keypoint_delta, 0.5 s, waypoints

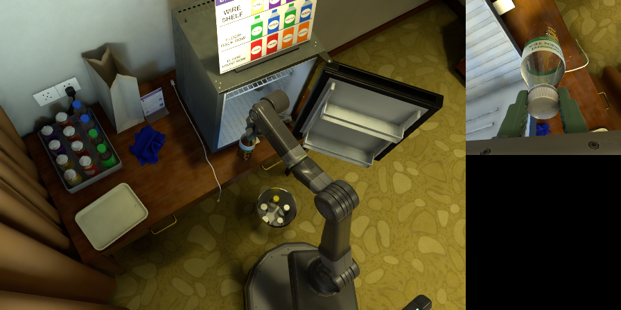R 179 1333 644, -25 97 -3, 12 0 -99, 32. Base. Camera 2343, 8 92 38, 100 -9 0

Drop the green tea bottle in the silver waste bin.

R649538410498500495495500505 B500500500
